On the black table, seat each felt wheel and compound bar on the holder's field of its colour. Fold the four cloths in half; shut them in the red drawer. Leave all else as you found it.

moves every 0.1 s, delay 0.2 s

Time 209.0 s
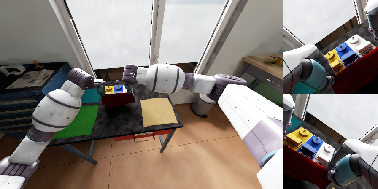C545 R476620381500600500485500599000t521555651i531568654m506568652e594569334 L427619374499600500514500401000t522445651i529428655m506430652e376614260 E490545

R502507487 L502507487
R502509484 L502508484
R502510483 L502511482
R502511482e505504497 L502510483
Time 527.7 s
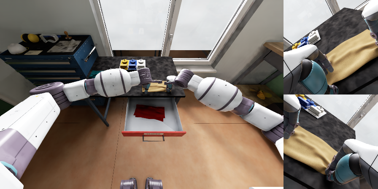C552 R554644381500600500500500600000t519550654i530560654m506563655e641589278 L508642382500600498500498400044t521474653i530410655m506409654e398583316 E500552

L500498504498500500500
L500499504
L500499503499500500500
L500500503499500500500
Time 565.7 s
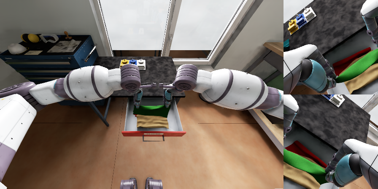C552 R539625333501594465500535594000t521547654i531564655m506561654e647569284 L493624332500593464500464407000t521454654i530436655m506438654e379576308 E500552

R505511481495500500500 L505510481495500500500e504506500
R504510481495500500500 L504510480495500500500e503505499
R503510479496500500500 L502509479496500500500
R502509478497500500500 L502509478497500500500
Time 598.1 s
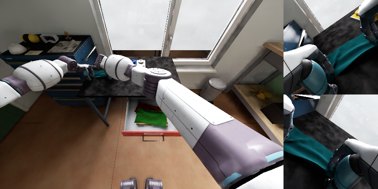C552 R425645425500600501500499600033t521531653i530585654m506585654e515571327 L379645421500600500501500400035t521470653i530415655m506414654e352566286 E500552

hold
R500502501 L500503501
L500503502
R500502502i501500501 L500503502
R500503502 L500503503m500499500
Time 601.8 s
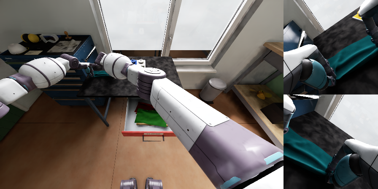C552 R425645430500600500500500600000t521544654i530562655m505562654e508569325 L379644426500600500501500400000t522451654i530438654m506437655e356567290 E500552

R500492500 L500492500
R500491500 L500492499
R500491500 L500491499
R500492500 L500492500
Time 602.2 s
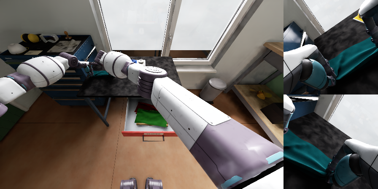C552 R425642430500600500500500600000t521544654i530563655m506561654e509568325 L379641426500600500501500400000t522450654i530438655m506437655e356566290 E500552

R499493500 L500494501
L500497500
hold
hold
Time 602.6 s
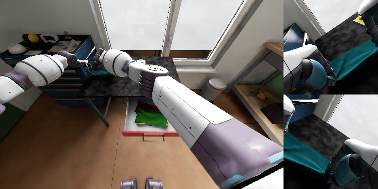C552 R425639430500600500500500600000t521544654i530563655m506561654e511567326 L379639426500600500501500400000t522450654i530438655m506437655e355565290 E500552

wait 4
R500498500 L500498501
R500495500500499500500 L500495501
R501490500500498500500 L500490501500499500500
R501485500500498500500 L500485501500498500500
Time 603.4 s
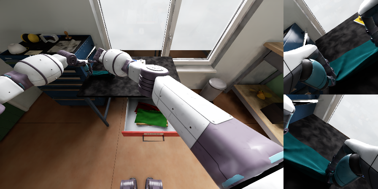C552 R425638430500600500500500600000t521544654i530563655m506561654e511567326 L379638426500600500501500400000t522450654i530438655m506437655e355564290 E500552

R502479501500497500500 L501479502500497500500
R502474500500497500500e512487508 L502474502500497500500
R502472499e513481509 L503472501
R503471498e513478509 L503471501
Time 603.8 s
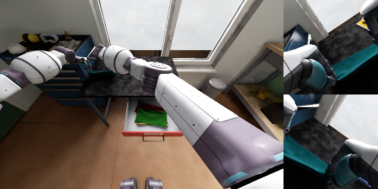C552 R426631430500600500496500600000t521544654i530563655m506561654e514565328 L379631427500600500504500400000t522450654i530438655m506437655e355562290 E500552

R504472497e513481508 L504473499
R505472496e514485508 L505473498
R508473495 L507473496
R511476492499501500500 L510475494500501500500
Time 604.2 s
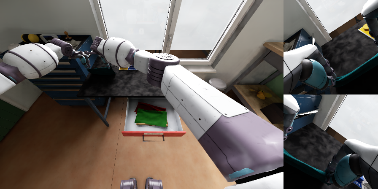C552 R427620429500600501495499600000t521544654i530563655m506561654e520557332 L381620427500600500505500400000t522450654i530438655m506437655e353558290 E500552

R517481489 L515480491e495490497
R520487486 L519485488
R523493484 L522491485499501500500
R524497484499501500500 L524496484
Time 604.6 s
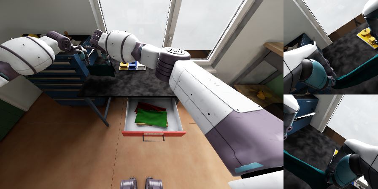C552 R432611425500600500497500600000t521544654i530563655m506561654e529554335 L386610424500600501504501400000t522450654i530438655m506437655e352555288 E500552

R524499484e534500503 L524498484
R524498484 L524499484
R524498484 L524499484500501499500
R524499483 L524498484
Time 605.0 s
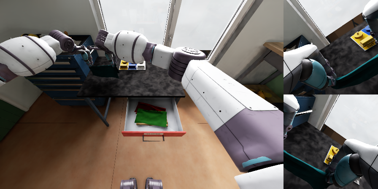C552 R442609419500600500497500600000t521544654i530563655m506561654e544554337 L395608418500600500503500400000t522450654i530438655m506437655e349554286 E500552

R524499483499501500500 L524498484499501500500
R524498484e529499499 L524498484e499497499
R524498484 L524498485e499497499
R524497484 L524498485e499498499
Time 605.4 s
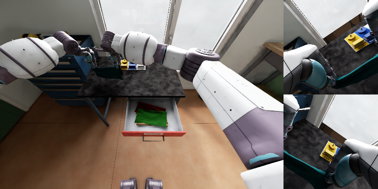C552 R452608412500600500498500600000t521544654i530563655m506561654e557555337 L405607411500600500502500400000t522450654i530438655m506437655e348554284 E500552

R524498484499501500500e526509495 L524499484500501500500
R524499484e525511494 L524499484
R524499484 L524498484
R524499484 L524499485499501500500
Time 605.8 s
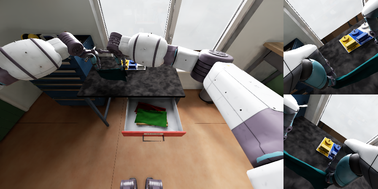C552 R462607405500600500499500600000t521544654i530563655m506561654e569556336 L415607405500600501501501400000t522450654i530438655m506437655e348553284 E500552

R524499485499501499500 L525499485
R525499486 L525499486
R526500487e526499494 L525500488499501500500
R526501488498500500500e526499493 L526501489
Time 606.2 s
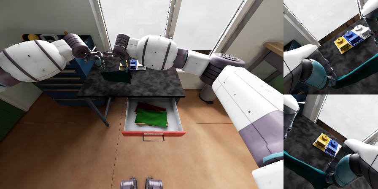C552 R472607399500600500500500600000t521544654i530563655m506561654e580559333 L425606399500600500500500400000t522450654i530438655m506437655e349554284 E500552

R526502488498501500500e525500492 L527502489498501500500
R526501489e525500491 L527501489
R526502488e525500490 L527502489498501500500
R526502488498500500500e525500490 L527502489
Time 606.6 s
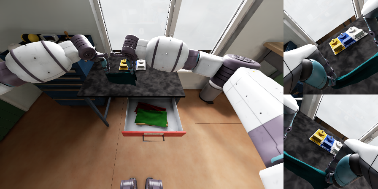C552 R482607393500600499501501600000t521544654i530563655m506561654e591558330 L436606394500600499499499400000t522450654i530438655m506437655e351555287 E500552

R526501488498501500500 L526501489
R527503488 L526503489499501500500e509502511
R526501488 L526501490498501500500
R527501488498500500500 L527501489
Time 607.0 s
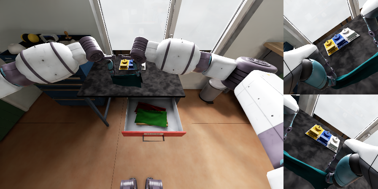C552 R493608388500600497502503600000t521544654i530563655m506561654e601558325 L447607389500600498498498400000t522450654i530438655m506437655e354557291 E500552

R527502488498501500500 L527502488
R526502489e522497487 L526502489499501500500
R521502490499501499500 L522501491
R517501493 L518501493
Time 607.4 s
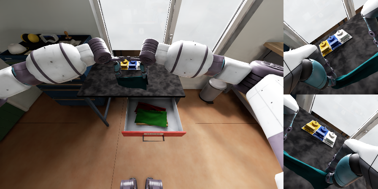C552 R504608383500600496503504600000t521544654i530563655m506561654e612559320 L458607385500600496498496400000t522450654i530438655m506437655e359558296 E500552

R511501494498500500500 L511502495499500500500
R508500497 L506501497
R503500499 L503500499
hold
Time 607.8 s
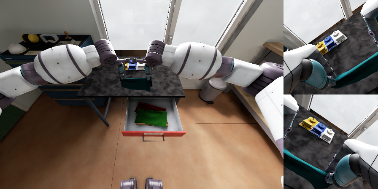C552 R511609380500600495503505600000t521544654i530563655m506561654e618558316 L464608382500600495497495400000t522450654i530438655m506437655e363560300 E500552

hold
hold
hold
hold
hold
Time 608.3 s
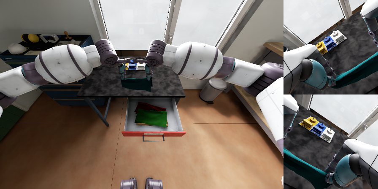C552 R511609380500600494503506600000t521544654i530563655m506561654e619558315 L465608382500600495497495400000t522450654i530438655m506437655e363560300 E500552

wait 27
R501500503 L501500503
R501500506 L501500506
R502500513 L502500512
R502500519500499500500 L503500518500499500500e508497509
R503500526 L504500526e513497513
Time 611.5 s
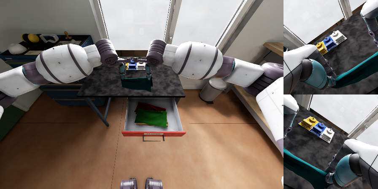C552 R511609382500600494503506600000t521544654i530563655m506561654e619558316 L465608383500600495497495400000t522450654i530438655m506437655e364560301 E500552

R505500531501499500500 L505500531500499500500e516498515
R506500535501499500500 L505500533500498500500e517500515
R506500535501498500500 L506500533e518500515
R506500535 L505500534501499500500e518500515
